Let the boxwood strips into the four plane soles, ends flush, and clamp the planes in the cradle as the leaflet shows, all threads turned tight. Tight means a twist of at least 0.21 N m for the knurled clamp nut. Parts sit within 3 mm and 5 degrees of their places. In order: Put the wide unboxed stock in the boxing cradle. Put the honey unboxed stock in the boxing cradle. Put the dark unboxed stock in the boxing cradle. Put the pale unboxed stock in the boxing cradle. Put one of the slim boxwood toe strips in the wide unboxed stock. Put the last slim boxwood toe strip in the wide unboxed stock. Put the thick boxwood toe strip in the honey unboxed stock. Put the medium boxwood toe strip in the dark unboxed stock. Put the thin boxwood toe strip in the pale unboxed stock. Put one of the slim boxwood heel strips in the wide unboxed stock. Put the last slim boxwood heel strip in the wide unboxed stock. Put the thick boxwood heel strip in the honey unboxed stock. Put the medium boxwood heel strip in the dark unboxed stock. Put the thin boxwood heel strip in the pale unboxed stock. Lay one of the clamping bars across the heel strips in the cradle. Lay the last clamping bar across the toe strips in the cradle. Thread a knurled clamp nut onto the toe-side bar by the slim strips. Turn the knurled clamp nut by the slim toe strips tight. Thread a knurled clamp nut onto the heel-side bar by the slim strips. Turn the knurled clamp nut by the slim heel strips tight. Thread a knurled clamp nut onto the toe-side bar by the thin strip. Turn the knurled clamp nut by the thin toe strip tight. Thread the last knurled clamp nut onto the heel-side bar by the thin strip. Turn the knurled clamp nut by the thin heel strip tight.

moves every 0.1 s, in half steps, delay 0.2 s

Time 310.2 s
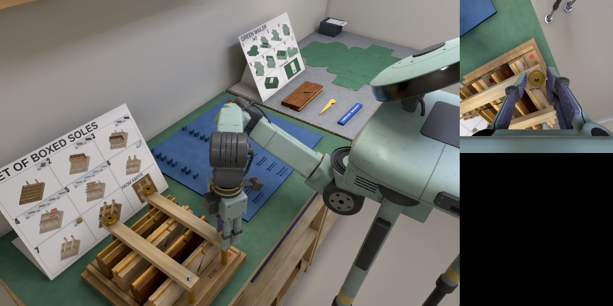C540 R506661376500600500557500418037e515637458

R500500500500452500500
R500500500500486500500
hold
R500500500500500500488
hold
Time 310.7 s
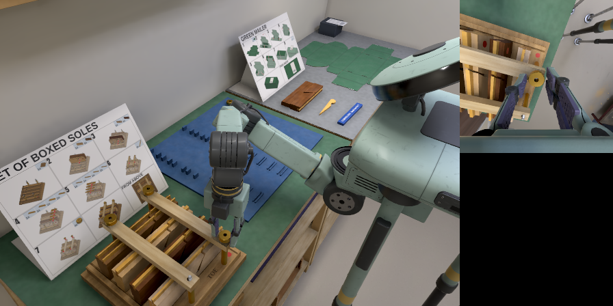C540 R506661376500600500595500468037e514639458

hold
hold
R500500500500500500493
hold
R500500500500522500500
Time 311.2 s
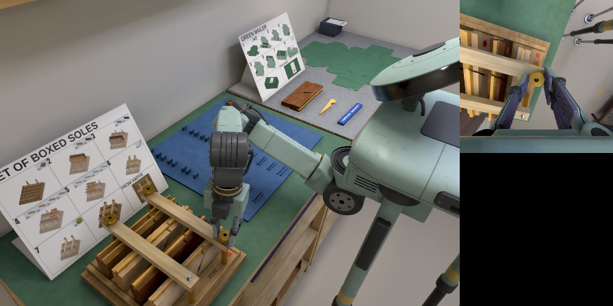C540 R506661376500600500595500468029e514639458

R500500500500566500500e523466513
R500500500500598500500
R500500500500612500500
R500500500500602500500
R500500500500572500500e512484503
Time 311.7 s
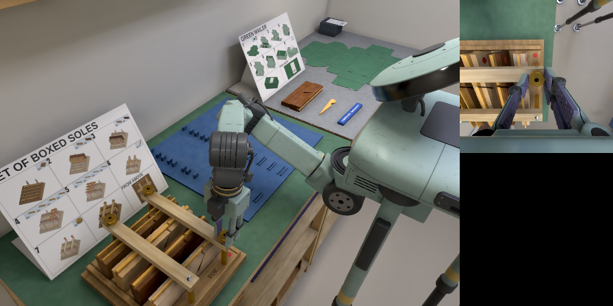C540 R506661376500600500574500433028e518633460

R500500500500548500500e498502499
R500500500500538500500
R500500500499538502500e504494501
R500500500499538502500e496504499
R500500500500550500500e498502499
